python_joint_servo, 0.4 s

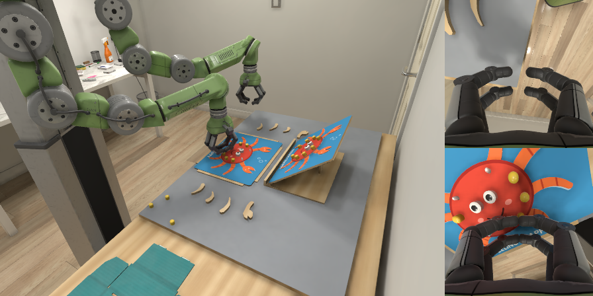R joints -42 0 52 46 138 120 -37, 430 111 27, 2 0 -100, -79 -61 -1, 0, tips 18 -6 128, 18 7 127, -18 6 131, -18 -6 131. L joints 31 13 44 48 133 131 89, 511 456 76, 1 0 -100, -98 21 -1, 19, tips 18 17 131, 18 -17 131, -18 -17 130, -18 17 130. Torso joints 747. Base. Camera 606 -741 580, -17 83 -53, 98 16 -6
right.servo_j([-0.726, 0.005, 0.909, 0.797, 2.416, 2.097, -0.650])
right.gripper.move(0.000)
right.move_thumb(0.018, -0.006, 0.128)
right.move_index(0.018, 0.007, 0.127)
right.move_middle(-0.018, 0.006, 0.131)
right.move_ring(-0.018, -0.006, 0.131)
left.servo_j([0.542, 0.222, 0.766, 0.833, 2.315, 2.288, 1.555])
left.gripper.move(0.019)
left.move_thumb(0.018, 0.017, 0.131)
left.move_index(0.018, -0.017, 0.131)
left.move_middle(-0.018, -0.017, 0.130)
left.move_ring(-0.018, 0.017, 0.130)
torso.move(0.747)
base.move(0.000, 0.000, 0.000)

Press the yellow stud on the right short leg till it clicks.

right.servo_j([-0.721, 0.014, 0.872, 0.788, 2.447, 2.063, -0.636])
right.move_thumb(0.018, -0.001, 0.127)
right.move_index(0.018, -0.003, 0.125)
right.move_middle(-0.018, -0.004, 0.125)
right.move_ring(-0.018, 0.004, 0.125)
left.servo_j([0.541, 0.233, 0.760, 0.825, 2.316, 2.286, 1.556])
left.move_index(0.018, -0.017, 0.130)
left.move_middle(-0.018, -0.018, 0.130)
left.move_ring(-0.018, 0.016, 0.130)
torso.move(0.745)
